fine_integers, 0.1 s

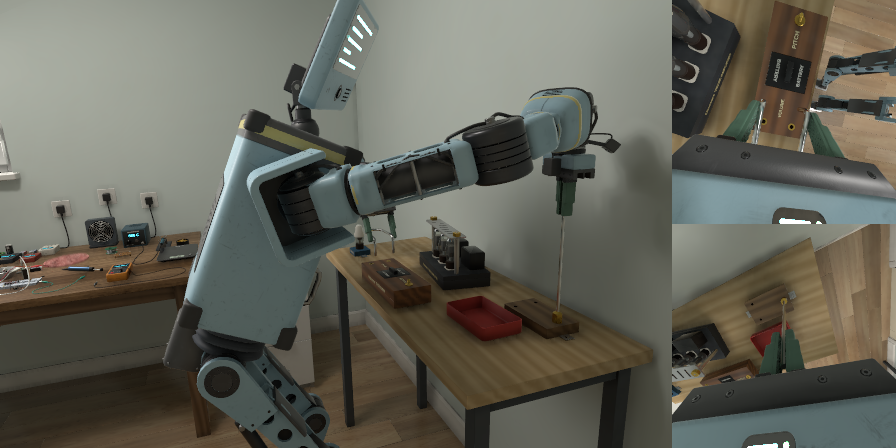R 613 -256 290, 0 0 -100, -15 -99 0, 7. L 359 203 149, 2 -43 -90, -100 -3 -1, 67. Base. Camera -84 -1029 506, 23 95 -23, 97 -25 -6
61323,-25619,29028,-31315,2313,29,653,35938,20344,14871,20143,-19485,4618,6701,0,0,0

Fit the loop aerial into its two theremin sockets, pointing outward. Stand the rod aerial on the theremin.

61324,-25629,29074,-31339,2289,62,0,35918,23698,12732,20188,-19539,4560,5746,-13,15,0
